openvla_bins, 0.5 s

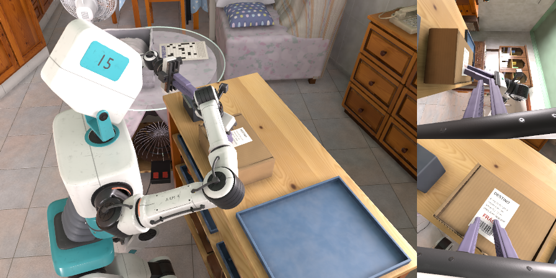R 58 -4 1276, 25 45 86, 78 43 -45, 30. L -55 -166 1315, 65 57 -50, 16 -75 -65, 13. Base. Camera 1856, 0 -71 -71

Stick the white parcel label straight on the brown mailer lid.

129 116 111 128 128 128 140 124 113 130 128 128 128 97 128 128 128
